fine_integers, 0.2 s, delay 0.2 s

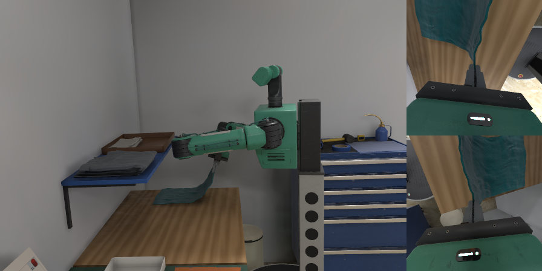R 428 -235 194, 25 28 -93, 95 9 28, 3. L 393 -11 192, 28 5 -96, -95 -16 -29, 3. Base. Camera -27 1944 753, 23 -96 -18, -97 -23 -5
42794,-23544,19400,20301,23143,5957,276,39273,-1101,19197,-22158,18808,-2734,265,0,0,0

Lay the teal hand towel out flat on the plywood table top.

38949,-24149,14019,20419,23198,6495,0,35380,-1701,13671,-22085,18694,-2919,0,-1,2,-5
